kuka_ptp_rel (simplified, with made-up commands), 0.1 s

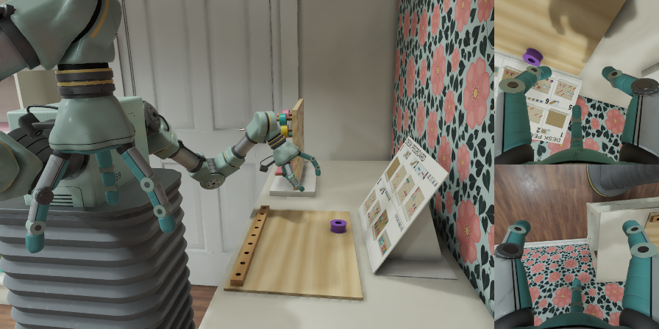R joints 143 77 -105 118 -129 156 104, 304 -410 351, 0 0 -100, 57 82 0, 142, tips 0 -82 147, 71 41 147, -71 41 147. L joints 22 43 10 114 93 -129 16, 505 439 124, 54 -2 -84, -63 65 -42, 87, tips 0 52 147, 44 -25 147, -45 -26 146. Torso joints 398. Base. Camera 565 -808 530, -19 95 -26, 98 19 -5

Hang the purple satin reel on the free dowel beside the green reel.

R: PTP_REL {A1 -0.04, A2 0.04, A3 0.03, A4 0.06, A5 0.02, A6 -0.04, A7 0.06}
L: PTP_REL {A1 4.30, A2 -1.94, A3 -4.89, A4 -4.20, A5 0.53, A6 -2.37, A7 0.47}
L: GRIP(86.8)
